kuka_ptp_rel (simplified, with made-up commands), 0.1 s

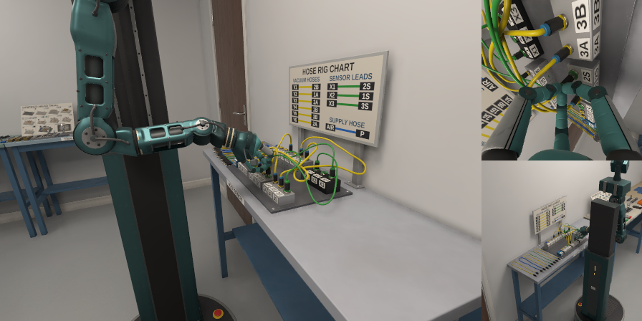R joints -93 -19 112 -42 -27 -94, 63 384 971, -25 68 -69, -69 -62 -37, 2, tips 0 -9 152, 8 5 149, -8 5 152. Torso joints 828. Base. Camera 775 72 1230, -91 29 -30, 32 95 -6

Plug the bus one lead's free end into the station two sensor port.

PTP_REL {A1 -0.05, A2 0.01, A3 -0.25, A4 -0.42, A5 0.14, A6 0.47}
GRIP(0.0)
